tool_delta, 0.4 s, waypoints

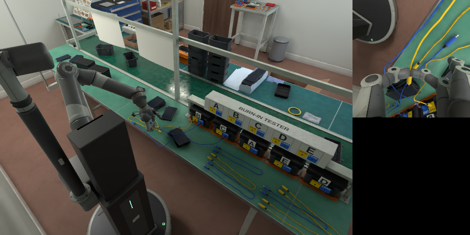R -184 1054 1055, 24 97 0, 14 -3 99, 0, tips 0 -15 158, 30 99 175, 0 7 161, -30 96 176. Base. Camera 1868, -2 68 74, 100 3 0

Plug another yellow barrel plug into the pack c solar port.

R486521431493484478500t500506497i500497501m500491494r500499500 B500500500
